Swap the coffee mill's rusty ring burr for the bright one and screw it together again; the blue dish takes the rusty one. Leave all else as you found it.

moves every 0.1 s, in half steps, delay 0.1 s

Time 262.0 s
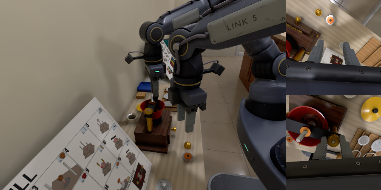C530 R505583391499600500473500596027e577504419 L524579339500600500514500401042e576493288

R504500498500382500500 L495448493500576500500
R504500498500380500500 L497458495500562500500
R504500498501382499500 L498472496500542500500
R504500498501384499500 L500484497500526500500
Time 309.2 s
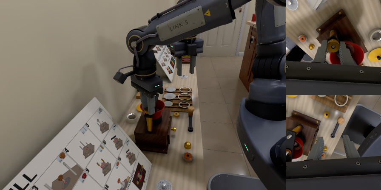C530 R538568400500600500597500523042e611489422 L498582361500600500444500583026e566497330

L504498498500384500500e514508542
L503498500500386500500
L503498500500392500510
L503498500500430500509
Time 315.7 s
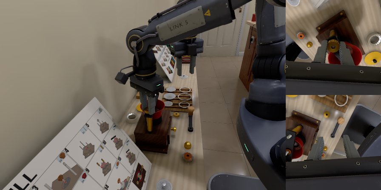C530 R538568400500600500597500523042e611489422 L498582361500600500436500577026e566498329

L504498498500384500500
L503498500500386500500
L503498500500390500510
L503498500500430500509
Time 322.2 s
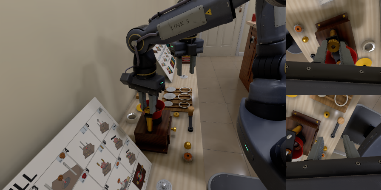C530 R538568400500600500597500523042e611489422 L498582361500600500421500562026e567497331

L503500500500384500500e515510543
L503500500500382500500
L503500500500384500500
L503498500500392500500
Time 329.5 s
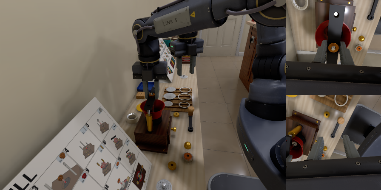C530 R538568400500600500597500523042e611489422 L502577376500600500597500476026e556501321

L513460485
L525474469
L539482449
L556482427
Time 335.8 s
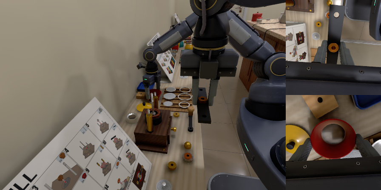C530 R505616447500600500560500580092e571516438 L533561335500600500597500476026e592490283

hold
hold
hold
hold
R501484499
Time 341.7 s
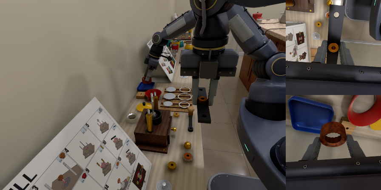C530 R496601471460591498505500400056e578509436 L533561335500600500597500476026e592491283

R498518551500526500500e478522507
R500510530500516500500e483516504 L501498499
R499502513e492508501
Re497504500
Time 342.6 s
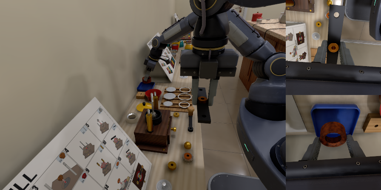C530 R495606483460591507483500401056e573514438 L533561335500600500597500476026e592491283

R502514491
R501524490
R501530493
R501530496
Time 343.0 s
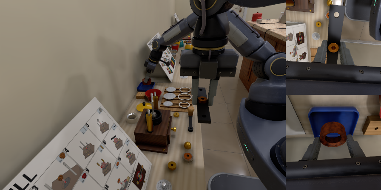C530 R495610482460591507483500402056e572515438 L533561335500600500597500476026e592491283

R501524499
R503518500
R501516499500500500510
R501508499
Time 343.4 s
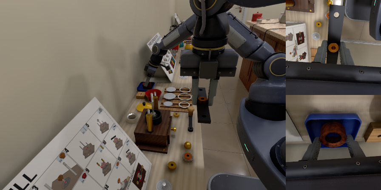C530 R495616482460591507483500402056e570517439 L533561335500600500597500476026e592491283

hold
hold
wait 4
R503498497
hold
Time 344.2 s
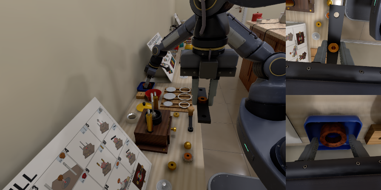C530 R495617482460591507483500402066e570518439 L533561335500600500597500476026e592491283

hold
hold
R501486499
R500474497501500501506
R498466487501498501500
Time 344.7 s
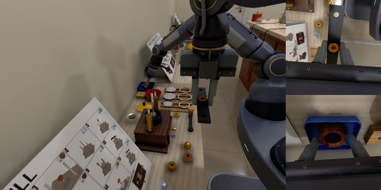C530 R495616482460591507483500402066e570517439 L533561335500600500597500476026e592491283

R496468475500496500500
R491478450500494500500
R484484424500490500500
R477486397500488500500
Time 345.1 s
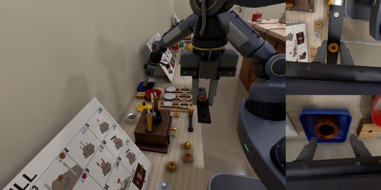C530 R494610477460591506485500401072e572514435 L533561335500600500597500476026e592491283

R474486381500486500500
R474486376500484500500
R472484374500484500500
R472484377500484500500
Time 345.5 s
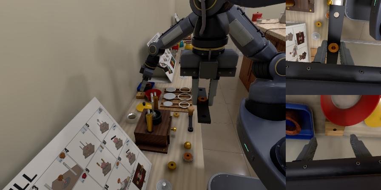C530 R489608457459591503493500400072e571510424 L533561335500600500597500476026e592491283

R474486373500484500500e494496444
R474486376500484500500e494500447
R474486378500484500500e492504445
R476490388500486500500e488508447
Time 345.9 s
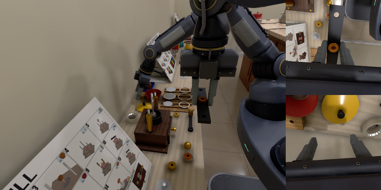C530 R483605431459591498505500400072e570509412 L533561335500600500597500476026e592491283

R478498398500488500500
R482508415500490500500
R487516436500492500500
R492518464
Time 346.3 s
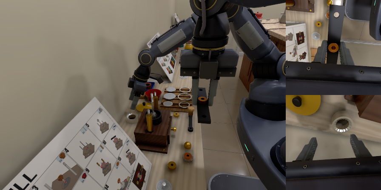C530 R477605406460592495515501401072e568511401 L533561335500600500597500476026e592490283

R499516486499498501500
R501510496
hold
hold
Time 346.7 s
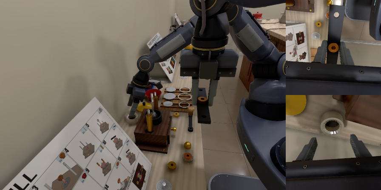C530 R476608401460591493517500402072e566513399 L533561335500600500597500476026e592491283

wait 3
R503498503
hold
hold
R501498501
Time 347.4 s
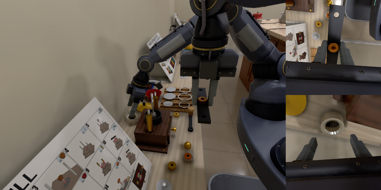C530 R476608401460591493517500402072e566513399 L533561335500600500597500476026e592491283

hold
R501500501
R501508501
R501520501
R501534501
R503540500
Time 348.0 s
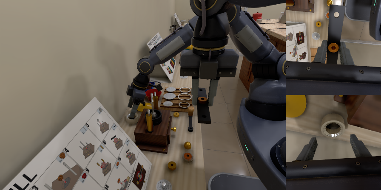C530 R476611402460591493517500402072e565514399 L533561335500600500597500476026e592491283

R503534500
R503522500
hold
hold
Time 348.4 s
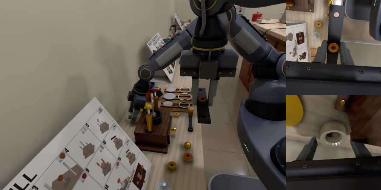C530 R476618401460591493517500402072e562517400 L533561335500600500597500476026e592491283

hold
R501498501500500500474
hold
hold
hold
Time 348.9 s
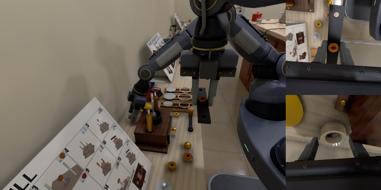C530 R476618401460591493517500402059e562517400 L533561335500600500597500476026e592491283

hold
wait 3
R503486500
R503468500500498500500
R501438499500490500500
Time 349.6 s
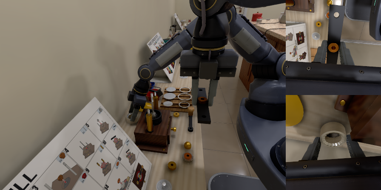C530 R476616401460591493518500402056e562517400 L533561335500600500597500476026e592491283

R501412499500482500500
R505388494499474501500
R512376487500468500500
R524372476500464500500
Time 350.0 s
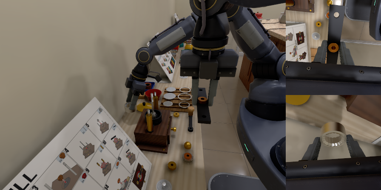C530 R476598401461591487532500405056e568510403 L533561335500600500597500476026e592491283

R539382462500462500500
R553394446500462500500
R565404435500462500500
R569424430499464499500
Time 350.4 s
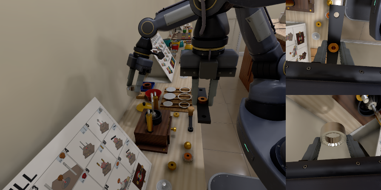C530 R483577394465591479553501415056e579501406 L533561335500600500597500476026e592491283

R571438432499466499500
R566468438500470500500
R557496444500474500500
R535532467499484499500
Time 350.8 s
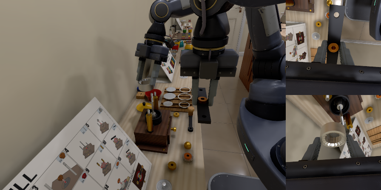C530 R497564380471591471572501430056e590495407 L533561335500600500597500476026e592491283

R515558486
R504576501500498500500
R501572501
R503568500
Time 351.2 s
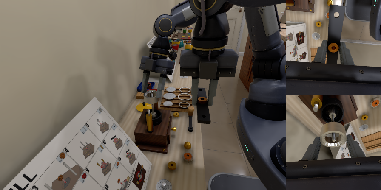C530 R501575375474592469577500436056e589495407 L533561335500600500597500476026e591491283

R501560501
R503544503
R503528503
hold
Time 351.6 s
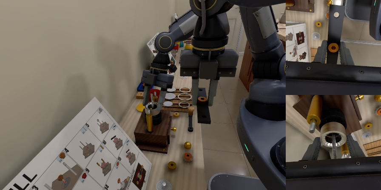C530 R501588375474592469577500436056e585498406 L533561335500600500597500476026e592491283

hold
R503498500
R503498500
hold
R503500500
R503506500
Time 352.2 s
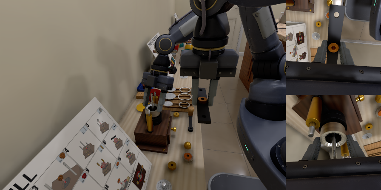C530 R501590375474592469577500436056e584498406 L533561335500600500597500476026e592491283

R501510501
R501510501
R503508500
R503508500
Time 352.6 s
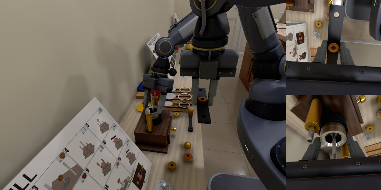C530 R501592375474592469577500436056e583499406 L533561335500600500597500476026e592491283

R501508501
R501508501
R501508501
R503508503
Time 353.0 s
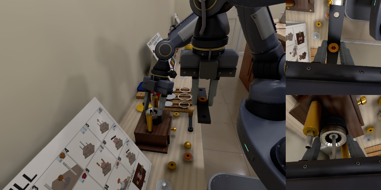C530 R501595375474592469577500436056e582499406 L533561335500600500597500476026e592491283

hold
hold
R503498500
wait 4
R503498500
hold
hold
R501500499500500500514
hold
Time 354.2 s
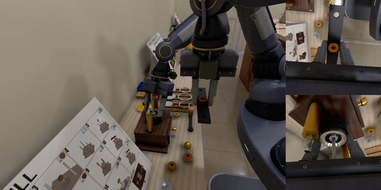C530 R501596375474592469577500436056e581500406 L533561335500600500597500476026e592491283

hold
hold
hold
hold
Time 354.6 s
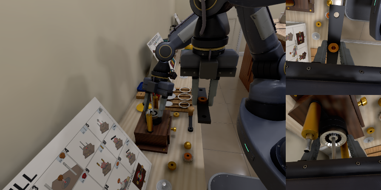C530 R501596375474592469577500436066e581500406 L533561335500600500597500476026e592491283

R503492503
R503478503
R502466504500498500540
R502460510501494501500
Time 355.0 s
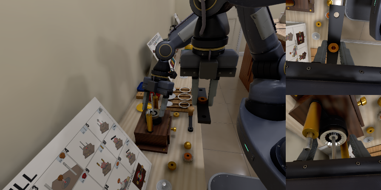C530 R501595375474592469577500436070e582499406 L533561335500600500597500476026e592491283

R503472527507484504500
R505494552514470505500
R506516580522452506500
R505526609529434507500
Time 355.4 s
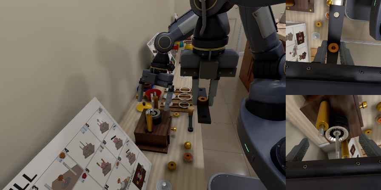C530 R502589380476593471584505445110e584498409 L533561335500600500597500476026e592491283

R506530626532424507500
R508530633531418504500
R508532636531414501500
R508532636528414498500
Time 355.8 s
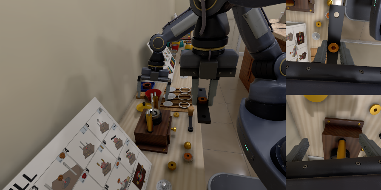C530 R503595405484597481599515496110e581501419 L533561335500600500597500476026e592491283

R507530631524416497500
R506528623522422496500
R505526609518430495500e483532546
R507518586514444493500
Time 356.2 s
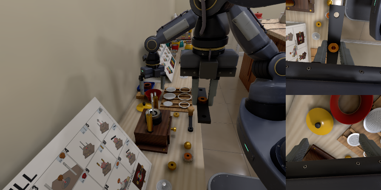C530 R504602432495600493583509555110e577507430 L533561335500600500597500476026e592491283

R505514563510458495500
R504508538507474498500
R503504521504486498500
R501500508
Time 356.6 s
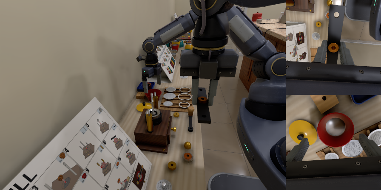C530 R505605446499600499562501579110e575511436 L533561335500600500597500476026e592491283

hold
hold
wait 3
R501496499
hold
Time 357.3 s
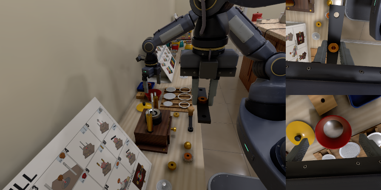C530 R505606447500600500560500580110e574512436 L533561335500600500597500476026e592491283

R501498499
hold
hold
R501510499
R503522500
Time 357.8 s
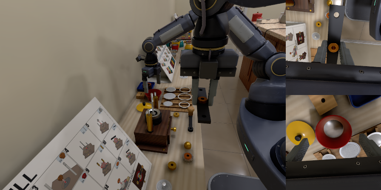C530 R505605447500600500560500580110e574512436 L533561335500600500597500476026e592491283

R503538500
R501544501
R500538500
R503524500
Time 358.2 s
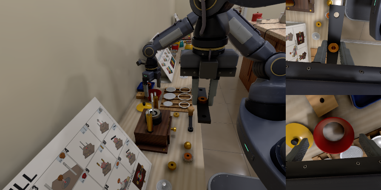C530 R505612447500600500560500580110e572514437 L533561335500600500597500476026e592491283

R503510500
hold
hold
R501498499500500500476
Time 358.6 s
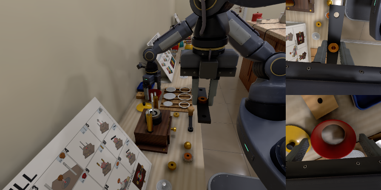C530 R505616447500600500560500580110e571516437 L533561335500600500597500476026e592491283

hold
hold
hold
hold
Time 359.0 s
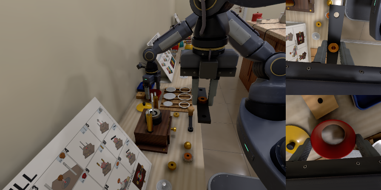C530 R505616447500600500560500580093e571516437 L533561335500600500597500476026e592491283

hold
R501498499500500500492
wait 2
R503484500
R503464500
R501432496
R501408487500504500500
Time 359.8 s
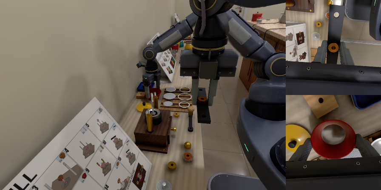C530 R505613447500600500560500580092e572515437 L533561335500600500597500476026e592491283

R501390463500510500500
R499388435500518500500
R498404408500524500500
R498418394500530500500
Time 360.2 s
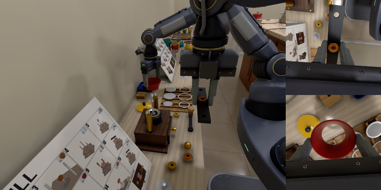C530 R504592440500600500566500575092e578507432 L533561335500600500597500476026e592491283

R498430381500532500500
R498436378500534500500
R498436375500534500500
R498438381500534500500
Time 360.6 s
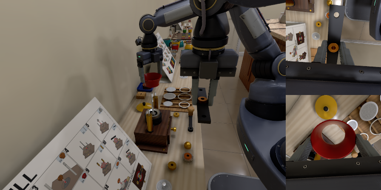C530 R503577416500600500581500559092e580502420 L533561335500600500597500476026e592491283

R497440383500532500500
R497446388500530500500
R499452390497530500500
R501468399499530501500
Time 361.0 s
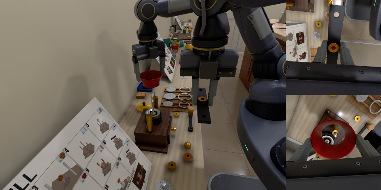C530 R502566394500600501591500541092e579501408 L533561335500600500597500476026e592491283

R501510426500522500500
R500552460500512500500
R501576487
R501578499
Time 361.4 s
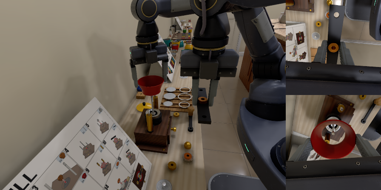C530 R502566376500600501597500523092e577503399 L533561335500600500597500476026e592491283

R503572503
R503568503
R501550501
R503532500
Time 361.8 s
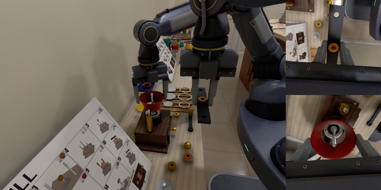C530 R502582375500600500597500523092e575505399 L533561335500600500597500476026e592491283

R504512501
hold
R501498501
hold
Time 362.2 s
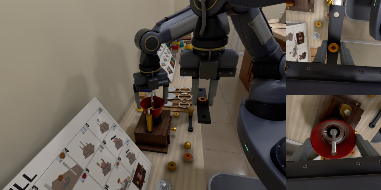C530 R502586375500600500597500523092e574506399 L533561335500600500597500476026e592491283

hold
R503502503
R503506503
R503508503
R501510501
